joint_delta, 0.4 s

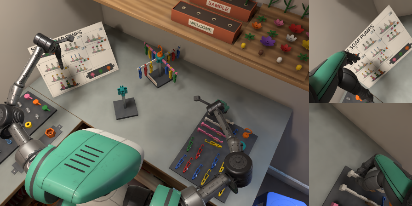R joints 108 43 -112 74 67 -50 59, 697 -285 40, 0 0 -100, 97 -24 0, 0, tips 15 39 124, 24 53 126, 6 54 125, -9 41 57, -21 40 52. L joints 108 69 -68 83 60 -93 46, 575 498 295, 1 -1 -100, -77 -64 0, 96, tips 15 12 123, 21 -106 124, 4 -106 125, -13 -107 122, -28 -104 102. Torso joints 179. Base. Camera -103 -246 1181, 54 20 -82, 35 -94 0

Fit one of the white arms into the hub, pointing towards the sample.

R563489510563530448484500t502518493i498489496m499493497r499501499l500500500 L501500500500500500500500 B500500500
